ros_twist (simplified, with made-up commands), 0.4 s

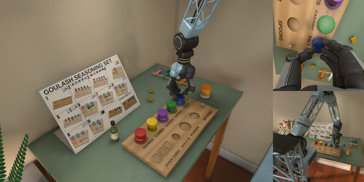R 612 -194 90, 0 0 -100, 95 33 0, 12, tips 0 -19 175, 30 17 178, 0 17 177, -30 17 178. Camera 166 518 686, 60 -55 -58, -70 -72 -5

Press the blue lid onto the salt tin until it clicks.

twist: {linear: {x: -0.002, y: 0.024, z: 0.041}, angular: {x: 0.00, y: 0.00, z: 0.00}}
gripper: {position: 0.016}
thumb: {thumb_x: 0.000, thumb_y: -0.003, thumb_z: 0.002}
index: {index_x: 0.000, index_y: 0.003, index_z: -0.002}
middle: {middle_x: 0.000, middle_y: 0.003, middle_z: 0.001}
ring: {ring_x: 0.000, ring_y: -0.001, ring_z: 0.000}
